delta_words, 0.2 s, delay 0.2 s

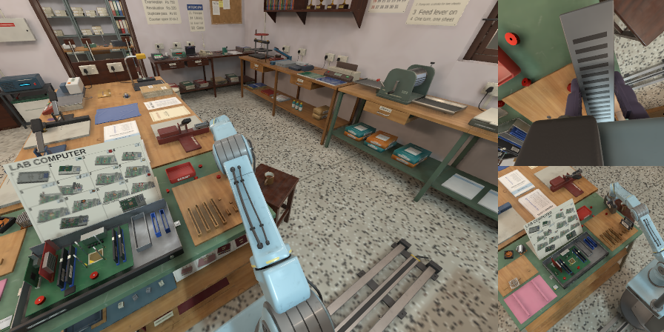R -128 575 795, -5 99 16, 96 1 27, 40. Base. Camera 666, 0 62 79, 100 0 0

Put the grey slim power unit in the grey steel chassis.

R left 19 up 91 near 25 ccw 1 close 10 B500500500
